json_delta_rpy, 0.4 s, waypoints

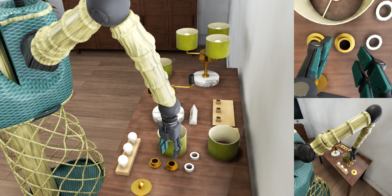R 442 -597 101, 0 2 -100, 51 -86 -1, 50. Base. Camera 0 -1370 937, 35 77 -53, 89 -46 -7

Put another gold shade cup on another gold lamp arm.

{"arm": {"position": {"x": -0.4, "y": -0.9, "z": -4.9}, "rotation": {"roll": -0.4, "pitch": -0.2, "yaw": 0.1}}, "base": {"forward": 0.3, "left": 0.0, "turn_left": 0.0}}
